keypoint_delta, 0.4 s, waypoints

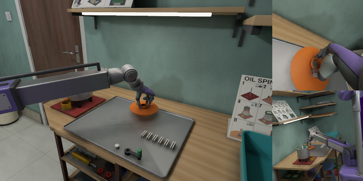R 56 423 794, 0 100 0, 83 0 55, 37, tips 15 20 122, 24 71 123, 7 72 123, -8 29 64, -17 31 56. Base. Camera 484, 1 39 92, 100 -3 0

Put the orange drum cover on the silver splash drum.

R388405531516501505486501495t502523494i498489498m500488497r500500498l501500501 B500500500
